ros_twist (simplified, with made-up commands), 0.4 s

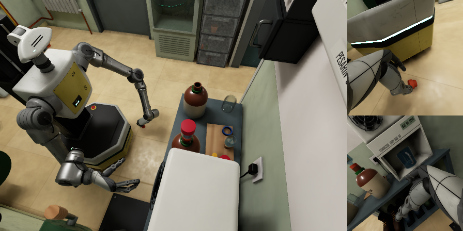R 554 -375 729, 63 68 -37, 73 -69 -3, 104, tips 9 -10 133, 25 112 135, 7 113 135, -11 113 131. L 336 202 84, -18 23 -96, 80 60 -1, 32, tips 13 -18 134, 16 -84 135, 7 -47 81, -11 -43 72. Base. Camera 789 -525 1474, -11 52 -85, 99 17 -2

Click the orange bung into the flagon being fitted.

right_twist: {linear: {x: 0.000, y: 0.000, z: 0.000}, angular: {x: 0.00, y: 0.00, z: 0.00}}
right_gripper: {position: 0.104}
right_thumb: {thumb_x: 0.000, thumb_y: 0.000, thumb_z: 0.000}
right_index: {index_x: 0.000, index_y: 0.000, index_z: 0.000}
right_middle: {middle_x: 0.000, middle_y: 0.000, middle_z: 0.000}
right_ring: {ring_x: 0.000, ring_y: 0.000, ring_z: 0.000}
left_twist: {linear: {x: 0.000, y: -0.001, z: -0.034}, angular: {x: 0.00, y: 0.00, z: 0.00}}
left_gripper: {position: 0.032}
left_thumb: {thumb_x: 0.000, thumb_y: 0.000, thumb_z: 0.000}
left_index: {index_x: 0.000, index_y: 0.000, index_z: 0.000}
left_middle: {middle_x: 0.000, middle_y: 0.000, middle_z: 0.000}
left_ring: {ring_x: 0.000, ring_y: 0.000, ring_z: 0.000}
cmd_vel: {linear: {x: 0.000, y: 0.000}, angular: {z: 0.000}}
